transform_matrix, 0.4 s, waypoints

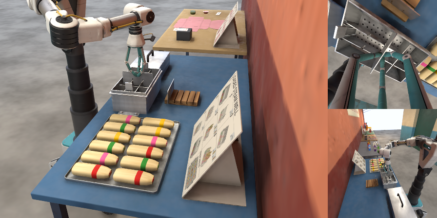R 421 -85 134, -2 2 -100, 16 -99 -2, 0, tips 0 -7 199, 4 3 199, -5 3 198. Base. Camera 1038 -1284 689, -33 81 -49, 93 37 -1
matrix: 0.986 0.164 -0.022 0.421 0.164 -0.986 0.019 -0.085 -0.019 -0.022 -1.000 0.134; gripper: 0.000; thumb: 0.000 -0.007 0.199; index: 0.004 0.003 0.199; middle: -0.005 0.003 0.198
base: 0.000 0.000 0.000

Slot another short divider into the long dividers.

matrix: 0.986 0.164 -0.014 0.421 0.164 -0.986 0.023 -0.085 -0.010 -0.025 -1.000 0.093; gripper: 0.016; thumb: 0.001 0.012 0.192; index: -0.011 -0.012 0.191; middle: 0.009 -0.011 0.191
base: 0.000 0.001 0.000
